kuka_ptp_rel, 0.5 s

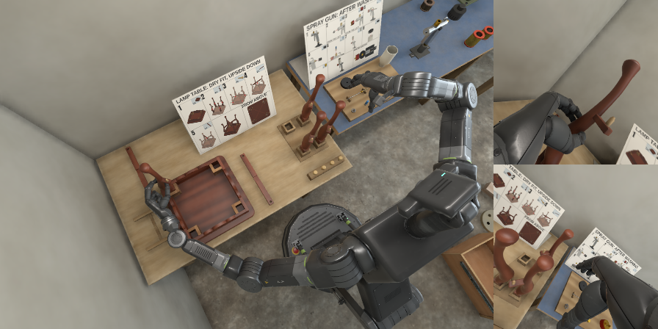R joints 102 45 -57 115 -107 107 -119, 470 -182 327, 0 0 -100, 100 0 0, 96, tips 15 -12 123, 21 106 124, 4 106 125, -13 107 122, -28 104 102. L joints 28 47 15 58 124 -33 -8, 606 606 172, 80 -59 -6, -59 -78 -22, 24, tips 15 -26 124, 24 -64 125, 6 -65 125, -10 -43 55, -22 -42 50. Torso joints 215. Base. Camera 218 447 1181, 27 -16 -95, -51 -86 0

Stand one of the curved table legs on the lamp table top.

L: PTP_REL {A1 0.08, A2 -0.32, A3 0.14, A4 -0.26, A5 -0.02, A6 -0.16, A7 -0.43}
L: GRIP(26.3)
L: SET_thumb({thumb_x -1.4, thumb_y 21.2, thumb_z 5.5})
L: SET_index({index_x 1.5, index_y -11.1, index_z 3.0})
L: SET_middle({middle_x 0.8, middle_y -10.9, middle_z 3.3})
